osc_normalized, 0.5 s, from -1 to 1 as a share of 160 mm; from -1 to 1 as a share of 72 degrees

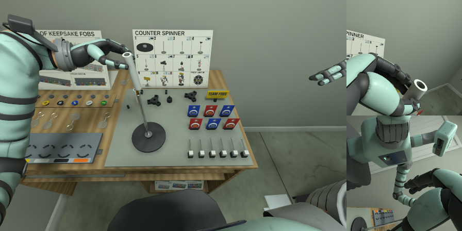R 313 -410 351, 14 59 -80, -56 71 43, 81, tips 13 -10 103, 18 89 104, 3 90 105. L 418 35 374, -47 -84 -27, -87 49 0, 14, tips 13 -24 105, 20 -50 106, 6 -51 105. Base. Head -10 48. Camera 109 -16 551, 60 -12 -79, -18 -98 1

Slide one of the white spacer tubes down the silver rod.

[0.000, 0.000, 0.000, 0.000, 0.000, 0.000, -1.00, 0.000, 0.000, 0.000, 0.000, 0.000, 0.000, 0.000, 0.000, 0.000, 0.013, -0.001, -0.025, 0.040, 0.022, 0.000, 1.00, 0.000, 0.000, 0.000, 0.000, 0.000, 0.000, 0.000, 0.000, 0.000, 0.000, 0.000, 0.000, 0.000, 0.000]
